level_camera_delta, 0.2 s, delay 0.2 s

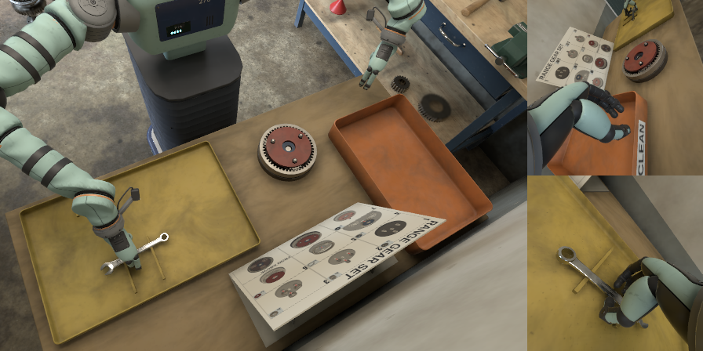R -218 881 174, 0 100 0, 47 0 -88, 10, tips 15 23 91, 15 55 92, 6 37 61. L 382 722 653, 1 100 0, 38 0 93, 20, tips 12 -23 104, 20 -55 106, 6 -56 105. Base. Camera 890, 11 90 42, 99 -12 0

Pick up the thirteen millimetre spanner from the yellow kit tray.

R500504500500500500499t499501499i500500500m500500501 L500500500t500499500i500500500m500500500 B500500500
